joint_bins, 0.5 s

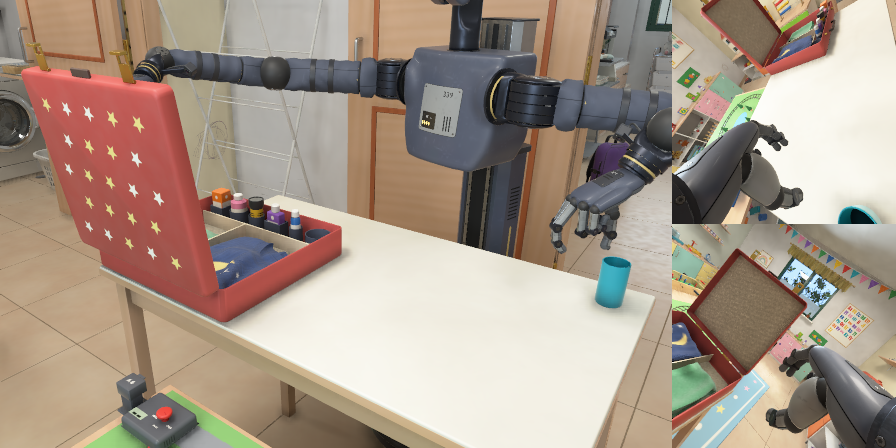R joints 92 45 -77 38 133 -56 -60, 755 -374 262, 38 31 -87, 68 55 49, 57, tips 15 11 125, 23 82 125, 7 83 125, -10 41 66, -21 39 59. L joints 95 126 -89 119 114 -67 -43, 277 494 143, 1 1 -100, -85 53 0, 65, tips 15 -7 125, 24 -86 125, 7 -87 126, -10 -40 66, -21 -39 60. Torso joints 581. Base. Camera 1120 927 533, -55 -74 -38, -80 60 0

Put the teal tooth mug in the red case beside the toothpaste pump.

128 128 128 127 128 128 128 151 128 128 128 128 128 128 128 128 128 128 128 128 128 128 128 135 173 119 128 140 103 77 172 128 128 128 128 128 128 128 128 128 128 128 128 128 128 128 127 128 128 128
